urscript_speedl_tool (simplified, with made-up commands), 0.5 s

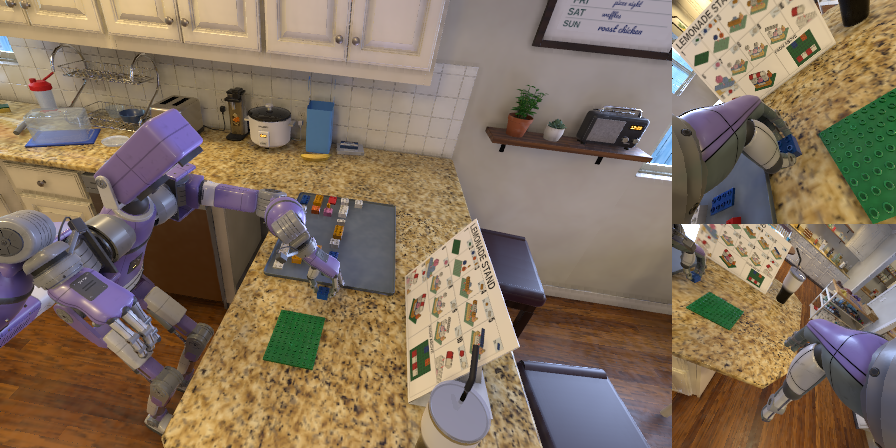R -336 537 383, 0 100 0, 96 0 -28, 96, tips 15 -12 123, 21 106 124, 4 106 125, -13 107 122. L 21 723 678, 0 100 0, -99 0 16, 25, tips 15 -27 124, 25 -66 125, 6 -67 125, -10 -43 56. Base. Camera 782, 5 58 81, 100 -8 0

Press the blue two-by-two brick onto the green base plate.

right: speedl(in_tool([0.000, 0.000, 0.000, 0.00, 0.00, 0.00]), a=5)
right: rq_move(0)
right: set_thumb([0.000, 0.000, 0.000])
right: set_index([0.000, 0.000, 0.000])
right: set_middle([0.000, 0.000, 0.000])
right: set_ring([0.000, 0.000, 0.000])
left: speedl(in_tool([0.163, -0.004, 0.022, 0.01, 0.01, 0.00]), a=5)
left: rq_move(227)
left: set_thumb([0.000, 0.000, 0.000])
left: set_index([0.000, 0.000, 0.000])
left: set_middle([0.000, 0.000, 0.000])
left: set_ring([0.000, 0.000, 0.000])
set_base([0.000, 0.000, 0.000])
